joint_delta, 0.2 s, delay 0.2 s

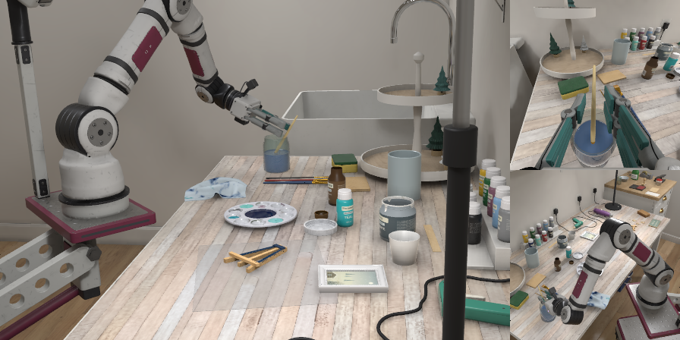R joints -9 39 18 109 -87 77 -37, 900 -4 131, 43 -80 -41, -88 -48 1, 28. Torso joints 273. Camera -220 -1530 532, 54 80 -27, 82 -57 -4

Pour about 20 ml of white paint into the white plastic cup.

R486463513496535520463514
